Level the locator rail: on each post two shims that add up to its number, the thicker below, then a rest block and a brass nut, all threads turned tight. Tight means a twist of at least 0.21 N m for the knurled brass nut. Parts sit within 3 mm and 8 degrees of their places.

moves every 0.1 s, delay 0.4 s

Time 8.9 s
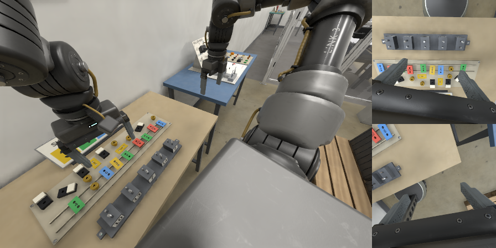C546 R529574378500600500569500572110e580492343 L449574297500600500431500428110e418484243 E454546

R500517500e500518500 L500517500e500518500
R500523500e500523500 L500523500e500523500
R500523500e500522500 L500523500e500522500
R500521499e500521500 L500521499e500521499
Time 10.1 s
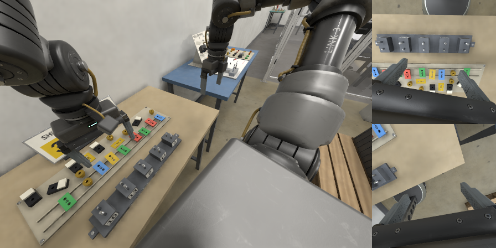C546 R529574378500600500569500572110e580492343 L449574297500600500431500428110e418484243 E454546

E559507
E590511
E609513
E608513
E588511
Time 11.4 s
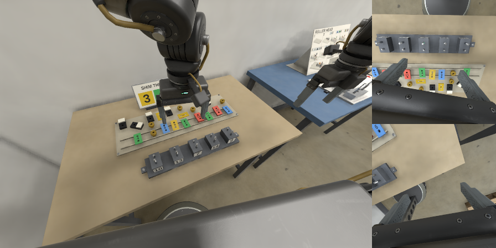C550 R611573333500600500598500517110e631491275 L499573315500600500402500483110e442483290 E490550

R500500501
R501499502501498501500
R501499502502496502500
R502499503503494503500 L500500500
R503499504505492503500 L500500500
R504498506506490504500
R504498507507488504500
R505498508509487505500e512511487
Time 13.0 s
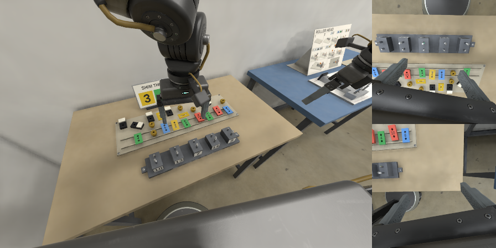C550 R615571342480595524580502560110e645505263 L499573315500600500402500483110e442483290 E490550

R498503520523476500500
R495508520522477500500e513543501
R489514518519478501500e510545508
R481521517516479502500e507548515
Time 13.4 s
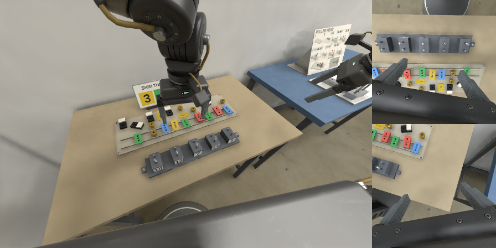C550 R616569350466585540555483582110e652518259 L499573315500600500402500483110e442483290 E490550

R473527515512479503500e503545522
R464530512508479504500e498542530
R456530510505479504500e493539534
R449527509505478503500e490533539
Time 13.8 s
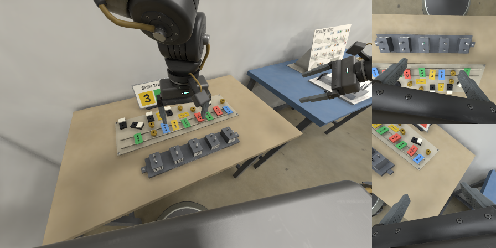C550 R613574358449570549527458587110e656537262 L499573315500600500402500483110e441483290 E490550

R443523509506476501500e484526544
R440517507507474500500e480517547
R439512505507474499500e477509549
R440507503508473497500e472501548
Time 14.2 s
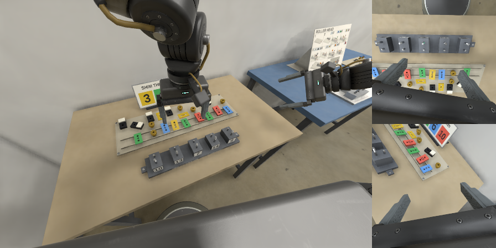C550 R597586363431562538502449586110e654554276 L499573315500600500402500483110e441483290 E490550

R443503501509473495500e469494548
R447500500510474494500e468485544
R452499498511474492500e467477541
R460499498511475490500e466472538
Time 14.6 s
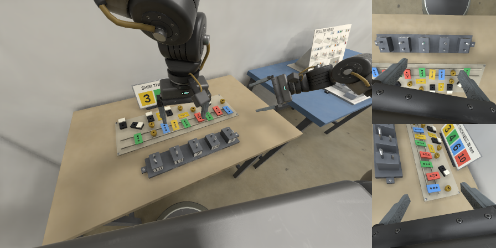C550 R572593365421559516470441575110e644558297 L499573315500600500402500483110e442483290 E490550

R468500499511476488500e463467534
R477502501512477486500e462463529
R486503503512478485500e465463523
R495504504511481485500e466463517
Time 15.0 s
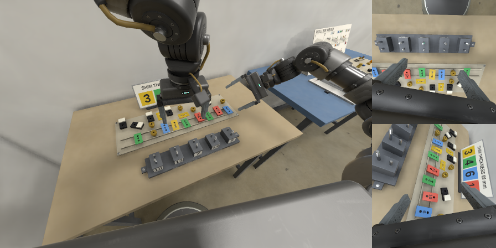C550 R550593365426567495439436547110e630549315 L499573315500600500402500483110e442483290 E490550

R502502506510483485500e469464512
R508500508510484484500e471464508
R513497510510486484500e473466505
R516495511509488485500e475468502
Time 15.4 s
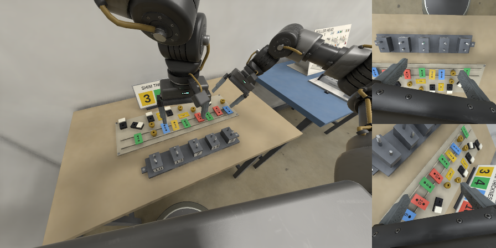C550 R542595366444582485417446513110e615534325 L499573315500600500402500483110e442483290 E490550

R517492511508489486500e477470499
R518489511507490487500e479473498
R518487510507491488500e481475497
R517487510506493489500e483477496
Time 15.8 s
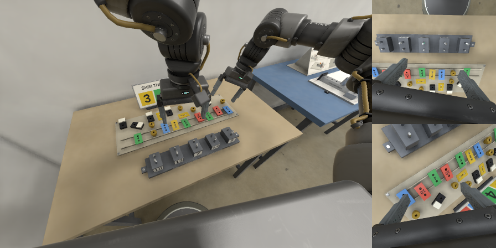C550 R546595370467594487407466486110e603520327 L499573315500600500402500483110e442483290 E490550

R516488508505495490500e485481496
R514488507504496491500e487484496
R512490505503497493500e490487496
R509492504502497495500
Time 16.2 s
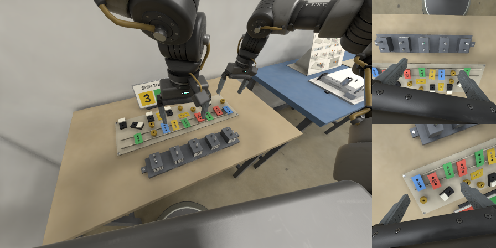C550 R553590374486599494406485470110e596509326 L499573315500600500402500483110e442483290 E490550

R506495502501498497500
R502497501501499498500
R501499501
hold
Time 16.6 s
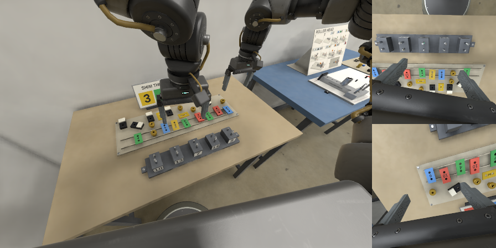C550 R559585377498600499407498464110e591503324 L499573315500600500402500483110e442483290 E490550

hold
hold
R499505499500500500460 L500506506500492500460
R499511499500500500460 L500514513500482500460
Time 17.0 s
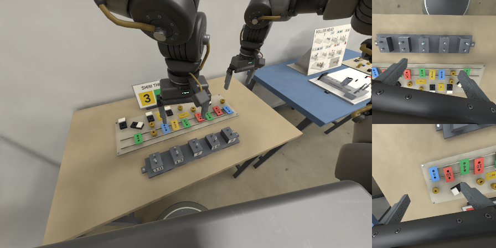C550 R560584378500600500407500463110e591503324 L499573315500600500402500483110e442483290 E490550

R500518500500500500460 L501523522500471500460
R500523501500500500460 L501529527500463500469
R500525501500500500460 L501531529500460500500
R500524500500500501463 L501531530500460500500
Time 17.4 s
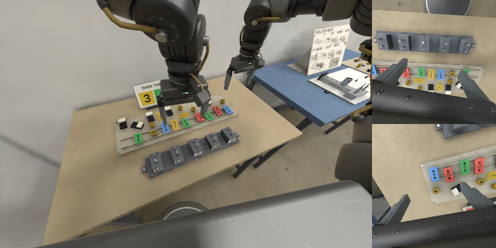C550 R560585378500600500407500463110e591503325 L499574317500600500403500475107e442484291 E490550

R500524499 L501532529501459500500
R499525499e505520508 L501531529501459500500
R499525500e504520508 L501531530501459500500
R500525500 L501532531501459500500
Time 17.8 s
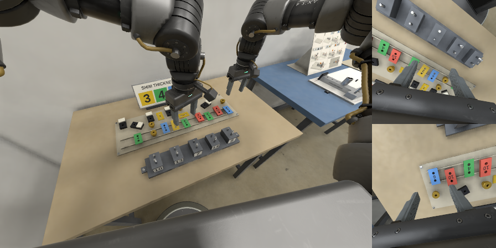C551 R560596378500600500407500463050e593510327 L499588329500600499435499424068e445498302 E490550

R500525500 L501532530501460500500
R500524499 L501530528500462500500
R500520500e502516505 L500529523501468500500
R500515500e504517504 L501526516501477500500
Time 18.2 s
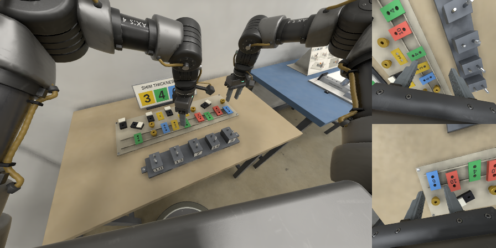C550 R560607378500600500407500463042e595517330 L500602342500600499491499400068e450512310 E490550

R500511500e502513503 L500521509501487500500
R499507499e500507502 L500514504501495500500
R500503499 L500507500
hold
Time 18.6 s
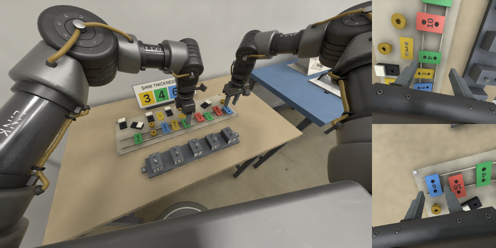C550 R560616378500600500407500463042e596524332 L500614352500600499537499407068e454526314 E490550

hold
hold
R499504500 L500504501
R499508500 L500509502
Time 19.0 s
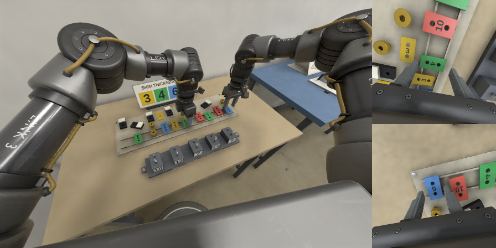C550 R560618378500600500407500463042e596526332 L500618353500600500541500409068e455529314 E490550

R499512500 L500513502
R500513500500499499500 L500513502
R500511500 L500511501
R500506500 L500507500
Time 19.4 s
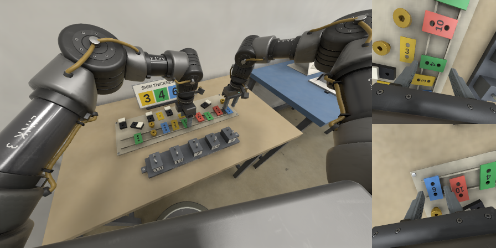C550 R560619378500600500407500463042e596527333 L500620353500600500541500409068e455530315 E490550

R500503500
hold
L500500500
hold
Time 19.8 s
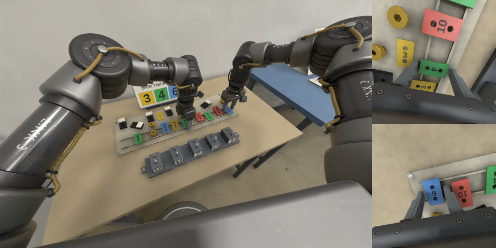C550 R560624378500600500408500462042e595529334 L500624354500600500541500409068e456533315 E490550

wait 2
R499499500500500500460 L500500499500500500460
R499500500500500500460 L500500500500500500460
R500500500500500500460 L500499500500500500460
R500500499500500500460 L500499500500500500490
L500500500500500500490
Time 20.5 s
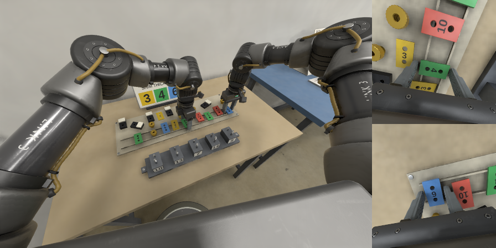C550 R560624378500600500407500462042e595530334 L500625354500600500541500409068e456533315 E490550

L499500500500500500490
R500496500 L499494499
R500489500 L500483499500499500500
R499480498 L501473495500490500500
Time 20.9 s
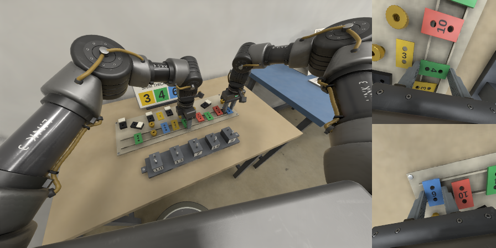C550 R560624378500600500407500462033e595530334 L500625354500600500541500409060e456533315 E490550

R499472493 L503467489500475500500
R497470487 L504469484500464500500e492480496
R495474480 L504478481500459500500e494481496
R494480474 L504485481499458500500e494485496
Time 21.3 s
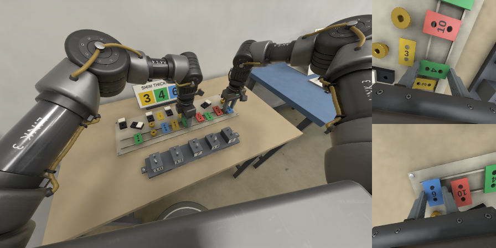C551 R560620377500600500407500462033e595527333 L500618353500600500546500411060e455529314 E490550

R494484471 L504489482499457499500e495488497
R493486470 L504490481499456500500e495489497
R493486469 L505490481500456500500e497489497
R493488468 L505491481500457500500e498488496
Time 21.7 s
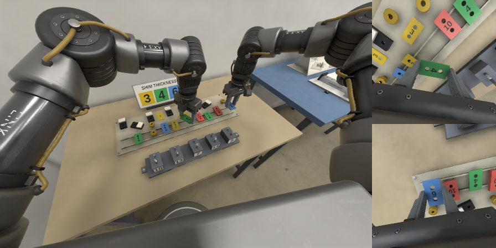C550 R558609370500600500408501462033e600520329 L502608346500600500586500450060e452522313 E490550

R493490467 L505492481500457500500e498490496
R492493467 L505493481500456500500e499491496
R492495467 L504495481499457500500e499495498
R492497467 L504496482499457500500e499493497
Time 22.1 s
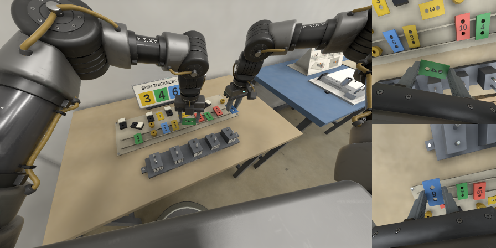C550 R555604358500600501407501462033e603517326 L504605339500600500600500504060e451518312 E490550

R492499466 L504497482500457500500e500495498
R493501469 L505497481500457500500e500498499
R495503475 L505498481500457500500e500496498
R496506483 L504500481499456500500e501499499
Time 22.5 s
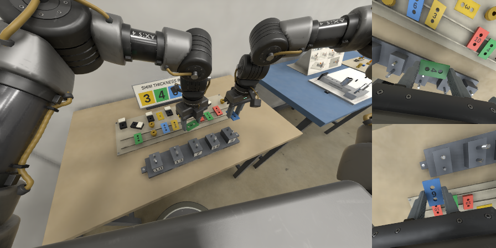C550 R552601344500600501407501462033e606514323 L506602331500600500578500562060e450515311 E490550

R497507491 L504501481499456500500e502497498
R499506496 L504502483500460500500e502498499
L503503486500467500500e502502501
L503505490500476500500e501506503
